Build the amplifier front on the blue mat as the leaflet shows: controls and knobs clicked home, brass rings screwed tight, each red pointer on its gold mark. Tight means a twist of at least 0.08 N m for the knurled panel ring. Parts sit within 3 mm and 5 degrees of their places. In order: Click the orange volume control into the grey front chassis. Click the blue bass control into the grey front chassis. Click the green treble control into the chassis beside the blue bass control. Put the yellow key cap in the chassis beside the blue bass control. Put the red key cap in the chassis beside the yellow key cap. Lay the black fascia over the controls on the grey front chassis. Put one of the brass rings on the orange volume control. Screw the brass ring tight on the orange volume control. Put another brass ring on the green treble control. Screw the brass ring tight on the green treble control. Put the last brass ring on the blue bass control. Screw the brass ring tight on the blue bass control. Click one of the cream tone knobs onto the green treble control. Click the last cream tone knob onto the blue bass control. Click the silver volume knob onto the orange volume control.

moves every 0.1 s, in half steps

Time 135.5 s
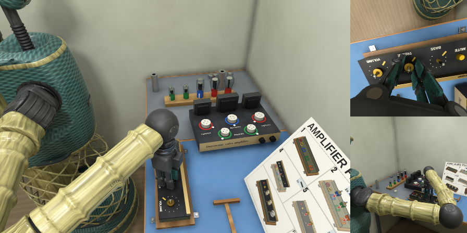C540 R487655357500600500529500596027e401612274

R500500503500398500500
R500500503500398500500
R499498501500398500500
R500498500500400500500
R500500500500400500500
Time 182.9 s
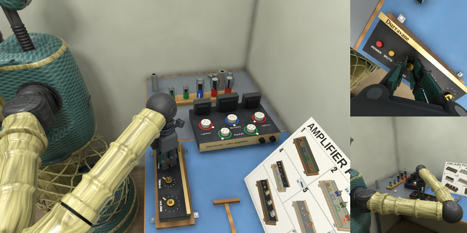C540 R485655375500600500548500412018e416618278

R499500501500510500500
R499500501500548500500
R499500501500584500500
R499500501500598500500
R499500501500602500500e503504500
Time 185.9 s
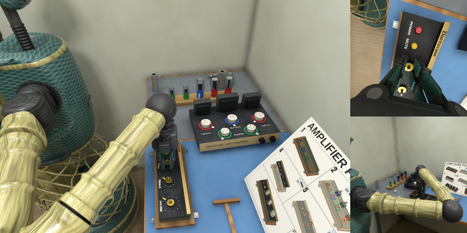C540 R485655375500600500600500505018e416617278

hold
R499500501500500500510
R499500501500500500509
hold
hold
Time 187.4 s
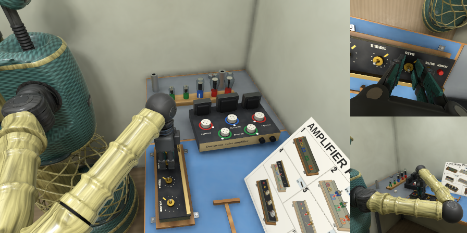C540 R485655375500600500499500600027e416617278

R499500501500400500500
R499498501500400500500
R499498501500398500500
R501500501500398500500e501504499
R501500501500400500500
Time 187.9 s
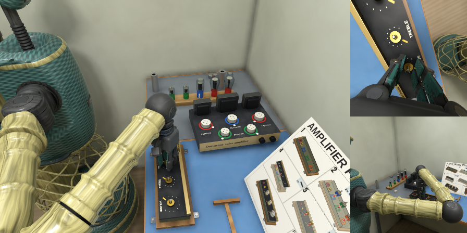C540 R485656375500600500412500547027e416617278

R499500501500400500500
R499498501500398500500
R499498501500398500500
R500500500500398500500e501508499
R500500500500398500500
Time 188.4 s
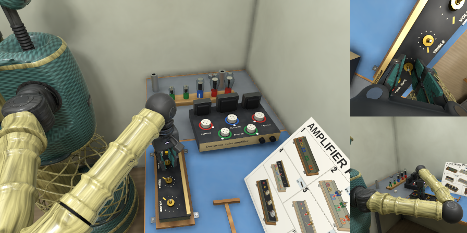C540 R485656375500600500412500453027e416618278

R499500501500400500500
R500498503500400500500
R500498503500398500500e501504499
R500500500500398500500
R500500500500400500500
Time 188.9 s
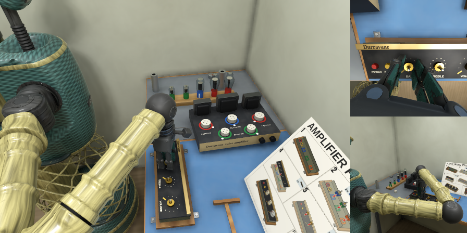C540 R485656375500600500480500402027e416618278

R499498501500400500500
R499498501500402500500e501504499
R500500500501432501500
R500502500501472501473
R500500503500492500500
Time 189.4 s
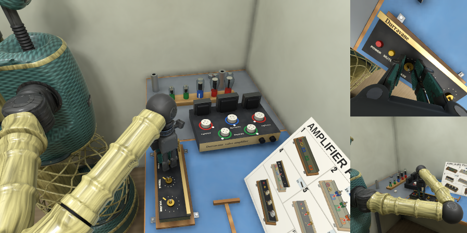C540 R485656375499600501548501412021e416618278

R500498503
hold
R499498501500504500500
R499498501500536500500
R499498501500576500500
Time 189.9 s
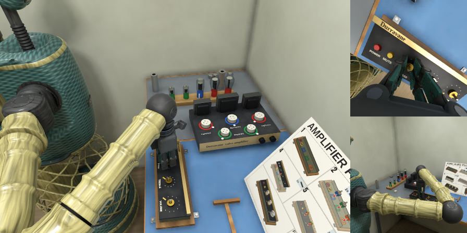C540 R485656375500600500531501405018e416618278

R499498501500598500500
R499498501500602500500e501504499
R499498501500602500500
R499498501499602501500
R499498501499602501500
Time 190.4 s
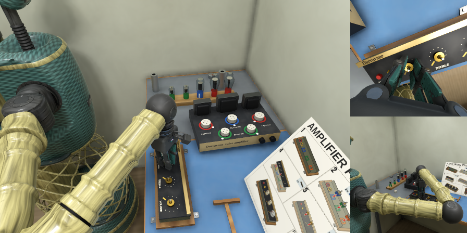C540 R485656375500600501446501416018e416618278

R499498501499602499500
R499498501499602499500e504502501
R499498501499602501500
R499498501499602501500
R499498501500602500500
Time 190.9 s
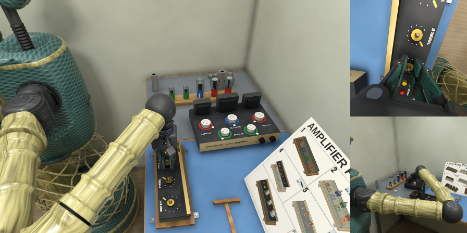C540 R485656375501600500400501507018e415617278

R499498501500602500500e503504500
R499498501499602501500
R499498501499602501500
R499498501500602500500
R499498501500602500500
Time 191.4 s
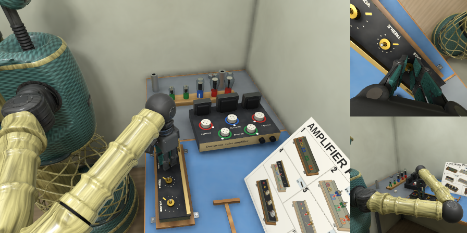C540 R485656375501600500442501581018e416617278

R499498501500602500500e503504500
R499498501500600500500
R499498501500600500500
R499498501500604500500
R499498501500604500500
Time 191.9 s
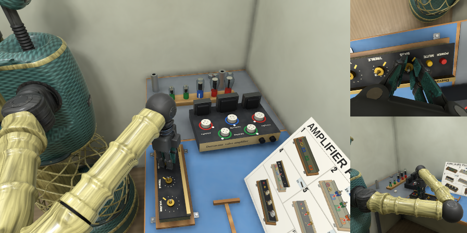C540 R485656375500600499544500590018e416617278

R499498501500602500500
R499500501500602500500e501506499
R499500501500600500500
R499500501500602500500
R499500501500586500500
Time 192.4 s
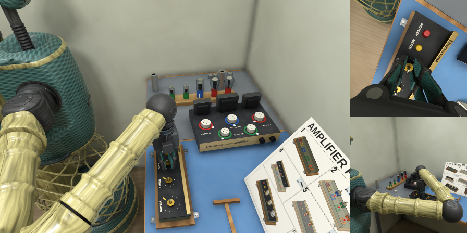C540 R485656375500600500598500518019e416617278

R499498501500548500500
hold
hold
R499498501500502500510
R499498501500502500509
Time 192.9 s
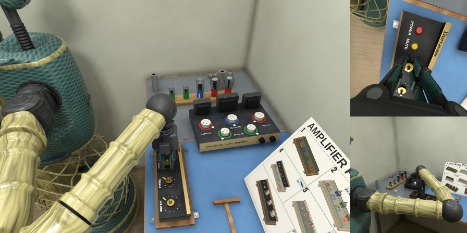C540 R485656375500600500600500506024e416616278

hold
hold
hold
hold
R499484507
R499468516500500500516
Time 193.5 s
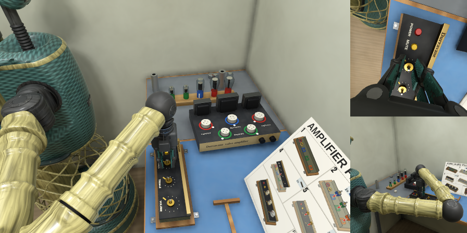C540 R485653376500600500600500505027e416616278

R497462541500496500500e541496517
R493466568500488500500e564498528
R492478595500466500500
R490486615500444500500
R489494625500428500500e612490568
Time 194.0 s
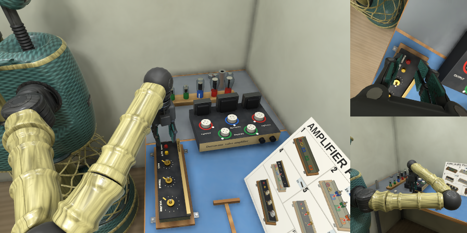C540 R483647399500600500593500537043e436613288

R489500625500420500500e612498577
R489504622501416501500e608502584
R489508619501414501500e603506590
R489512619500420500500e598506597
R489516616501432499500e583478593
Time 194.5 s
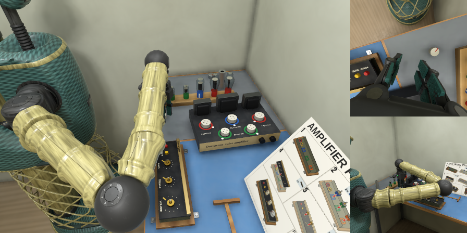C540 R480649433500600499540501592043e466614313

R491522602503452500500e564474581
R492528584501470501500e553494570
R494534561501486501500e538512550
R497538538e522516532
R496532518501500499500e510516515
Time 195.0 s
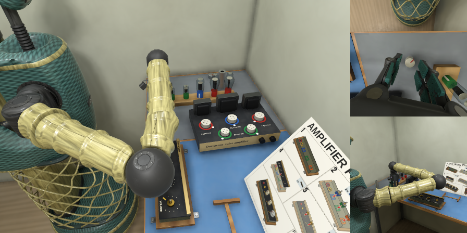C540 R478658451500600499521501598043e479612331

R499522507e503516500
R501512501
hold
hold
hold
hold
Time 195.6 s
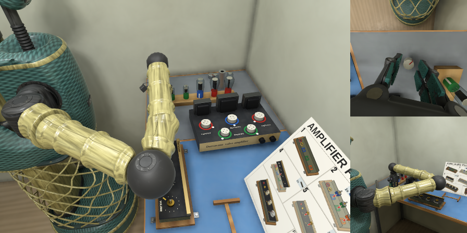C540 R478660451500600500521500598043e480614331

R500512500
R500526500
R500528500
R500520500
R500510500
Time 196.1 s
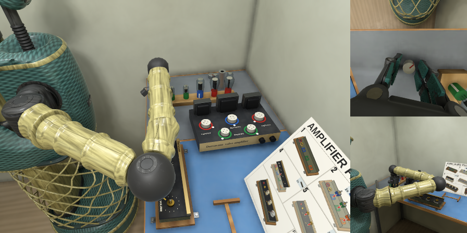C540 R478665451500600500521500598043e480616331

hold
R501500501
R501500501500500500460
R499500501500500500460
R499500501500500500460e501510501
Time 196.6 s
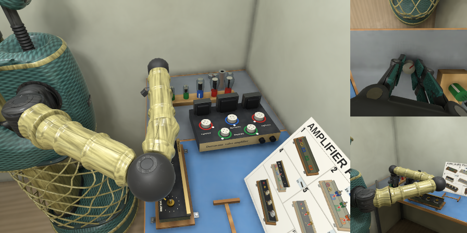C540 R478666451500600500521500598027e480616331

R500498500500500500473e500508500
R500500500
hold
hold
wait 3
R500482494
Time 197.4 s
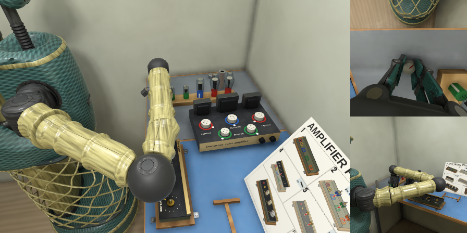C540 R478666451500600500521500598025e480617331

R501462484
R505452457e472478460
R510450429e453484436
R513456402e433490414
R513462388500498500500e417492404
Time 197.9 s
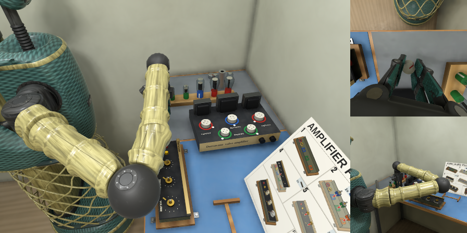C540 R480654436500600500521500598025e469613317

R514470381e406492402
R516476379497498500500e405500409
R516478377497498500500e399504415
R514480378497498500500e399502426
R514478378499498501500e399502434
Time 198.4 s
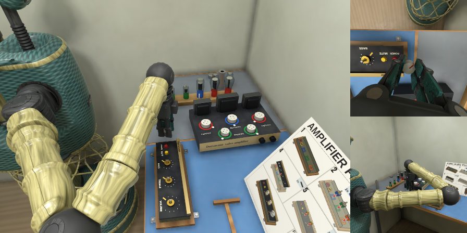C540 R484647402500600500519500598025e441612292

R516478379499496501500e402504443
R516482379e404504450
R514486384e411510457
R515488395
R513496408499498499500
